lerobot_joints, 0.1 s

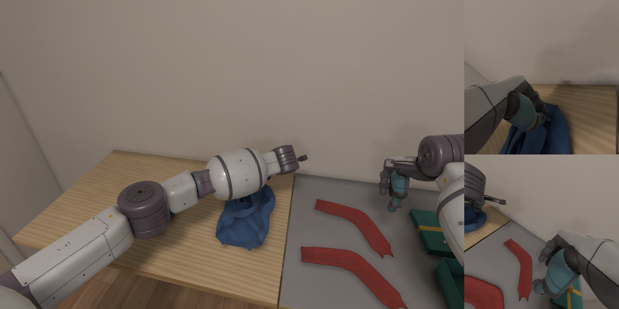R joints 145 59 -97 78 -88 64 -171, 895 -451 223, -1 1 -100, 98 19 0, 44, tips 21 26 153, 30 90 154, 6 90 154. L joints 125 -6 -89 36 41 -96 97, 1025 -27 54, 9 14 -99, -53 -83 -17, 0, tips 19 -55 151, 30 -67 154, 6 -67 154. Torso joints 269. Camera 226 -302 752, 75 37 -56, 42 -91 -4
{"right_j1.pos": 144.9, "right_j2.pos": 59.0, "right_j3.pos": -96.7, "right_j4.pos": 77.8, "right_j5.pos": -87.7, "right_j6.pos": 64.3, "right_j7.pos": -171.1, "right_grip.pos": 37, "right_thumb_x.pos": 21.5, "right_thumb_y.pos": 26.1, "right_thumb_z.pos": 153.1, "right_index_x.pos": 30.3, "right_index_y.pos": 89.9, "right_index_z.pos": 154.3, "right_middle_x.pos": 5.7, "right_middle_y.pos": 90.3, "right_middle_z.pos": 154.3, "left_j1.pos": 124.6, "left_j2.pos": -5.9, "left_j3.pos": -88.6, "left_j4.pos": 36.2, "left_j5.pos": 41.0, "left_j6.pos": -96.2, "left_j7.pos": 97.0, "left_grip.pos": 0, "left_thumb_x.pos": 19.3, "left_thumb_y.pos": -54.5, "left_thumb_z.pos": 150.7, "left_index_x.pos": 30.1, "left_index_y.pos": -67.4, "left_index_z.pos": 154.3, "left_middle_x.pos": 6.3, "left_middle_y.pos": -66.9, "left_middle_z.pos": 153.6, "t1.pos": 269.4}

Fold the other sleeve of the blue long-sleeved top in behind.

{"right_j1.pos": 144.9, "right_j2.pos": 59.0, "right_j3.pos": -96.7, "right_j4.pos": 77.8, "right_j5.pos": -87.6, "right_j6.pos": 64.3, "right_j7.pos": -171.1, "right_grip.pos": 37, "right_thumb_x.pos": 21.8, "right_thumb_y.pos": 26.5, "right_thumb_z.pos": 153.1, "right_index_x.pos": 30.2, "right_index_y.pos": 90.0, "right_index_z.pos": 154.2, "right_middle_x.pos": 5.7, "right_middle_y.pos": 90.1, "right_middle_z.pos": 154.3, "left_j1.pos": 123.7, "left_j2.pos": -6.2, "left_j3.pos": -88.6, "left_j4.pos": 34.9, "left_j5.pos": 40.5, "left_j6.pos": -95.6, "left_j7.pos": 97.4, "left_grip.pos": 0, "left_thumb_x.pos": 25.9, "left_thumb_y.pos": -84.4, "left_thumb_z.pos": 135.8, "left_index_x.pos": 29.3, "left_index_y.pos": -44.2, "left_index_z.pos": 143.2, "left_middle_x.pos": 6.8, "left_middle_y.pos": -56.3, "left_middle_z.pos": 148.2, "t1.pos": 269.4}
